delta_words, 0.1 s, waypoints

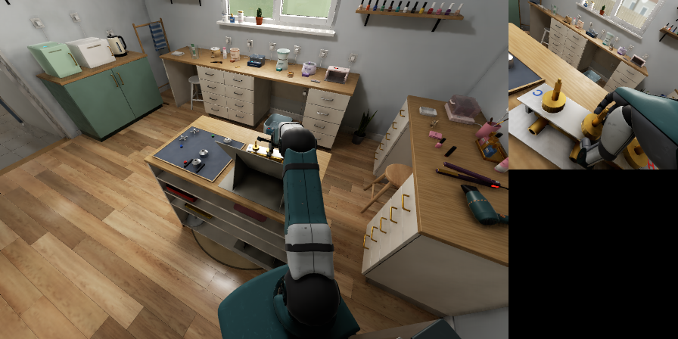R 86 718 832, -25 97 8, 32 0 95, 32, tips 15 14 112, 16 78 113, 6 45 62. Base. Head -21 46. Camera 771, 0 72 69, 100 0 0

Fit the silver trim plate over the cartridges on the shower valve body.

R down 4 ccw 1 tipright 1 close 14t500516496i502484495m500500501 B501500500
